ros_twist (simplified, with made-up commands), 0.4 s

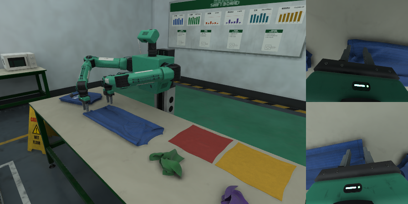R 573 -274 850, -1 0 -100, 2 -100 0, 39. L 344 -270 853, -1 0 -100, -2 100 0, 40. Base. Camera 1148 1065 1459, -67 -64 -37, -70 72 0

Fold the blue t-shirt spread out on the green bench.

right_twist: {linear: {x: 0.002, y: 0.003, z: -0.025}, angular: {x: 0.00, y: -0.02, z: 0.06}}
right_gripper: {position: 0.039}
left_twist: {linear: {x: -0.003, y: -0.025, z: -0.026}, angular: {x: 0.00, y: 0.01, z: 0.07}}
left_gripper: {position: 0.040}
cmd_vel: {linear: {x: 0.000, y: 0.000}, angular: {z: 0.000}}
